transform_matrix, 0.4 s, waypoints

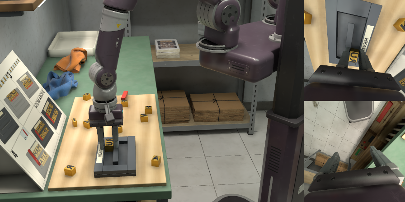R 330 -115 200, 0 0 -100, 0 100 0, 94. L 162 558 48, -1 -1 -100, 65 76 -1, 30. Base. Camera -659 1137 675, 66 -61 -44, -69 -73 -2
right matrix: -1.000 0.000 -0.002 0.330 0.000 1.000 -0.001 -0.115 0.002 -0.001 -1.000 0.200; gripper: 0.094
left matrix: -0.759 0.651 -0.006 0.162 0.651 0.759 -0.005 0.558 0.001 -0.008 -1.000 0.048; gripper: 0.030
base: 0.000 0.000 0.000

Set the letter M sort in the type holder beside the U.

right matrix: -1.000 0.000 -0.003 0.330 0.000 1.000 0.000 -0.115 0.003 0.000 -1.000 0.200
left matrix: -0.760 0.650 -0.004 0.162 0.650 0.760 -0.004 0.558 0.000 -0.005 -1.000 0.056; gripper: 0.031
base: 0.000 0.000 -0.001
